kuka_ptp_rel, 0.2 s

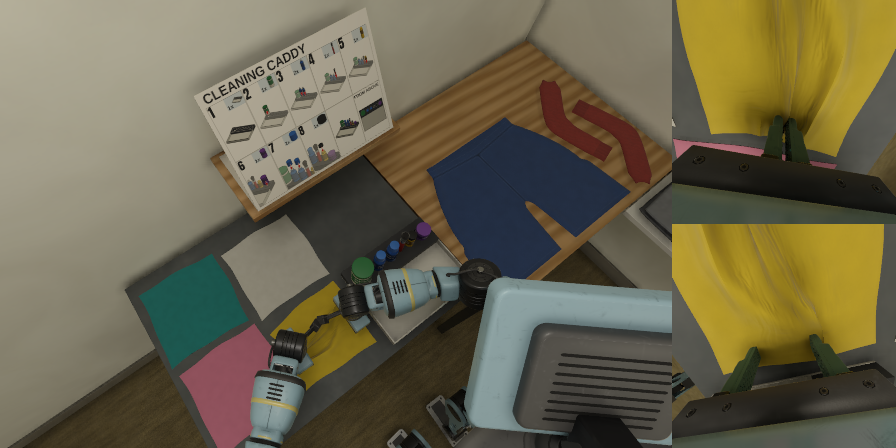R joints 91 -4 -84 61 65 -84 -23, 519 63 16, 1 0 -100, 100 -4 1, 70. L joints 90 42 -83 90 71 -79 -45, 524 246 14, 0 -1 -100, -100 5 0, 6. Torso joints 416. Base. Camera 369 233 1210, 32 -24 -92, -60 -80 0

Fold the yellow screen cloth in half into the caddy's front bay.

R: PTP_REL {A1 -0.10, A2 0.05, A3 -0.03, A4 0.00, A5 -0.07, A6 0.09, A7 -0.02}
L: GRIP(7.3)
